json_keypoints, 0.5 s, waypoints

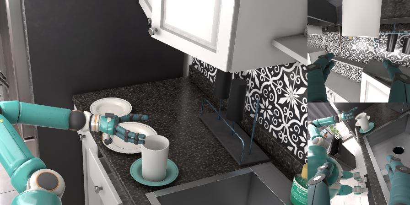R 467 -86 230, -22 82 -53, 91 -2 -42, 126, tips 0 -75 146, 12 74 147, -12 74 147. L 441 467 209, 93 -35 -6, 35 94 1, 119, tips 0 68 146, 12 -67 147, -12 -68 147. Camera 43 -838 1088, 28 82 -49, 95 -30 4
{"right": {"points": [494.1, -184.3, 292.9, 400.9, -84.4, 260.2, 533.7, -87.3, 199.4], "thumb": [0.0, -74.9, 145.6], "index": [11.5, 73.6, 146.7], "middle": [-11.5, 73.6, 146.7]}, "left": {"points": [328.9, 509.0, 215.9, 465.5, 531.6, 209.8, 416.4, 401.8, 208.1], "thumb": [0.0, 68.5, 145.8], "index": [11.5, -67.2, 147.0], "middle": [-11.5, -67.8, 146.9]}}

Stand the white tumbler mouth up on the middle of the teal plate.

{"right": {"points": [494.3, -184.1, 292.9, 401.1, -84.2, 260.2, 533.9, -87.1, 199.3]}, "left": {"points": [326.9, 509.8, 225.5, 463.5, 532.0, 219.4, 414.4, 402.6, 218.5], "thumb": [0.0, 68.0, 145.9], "index": [11.5, -67.1, 146.9], "middle": [-11.5, -67.8, 147.0]}}
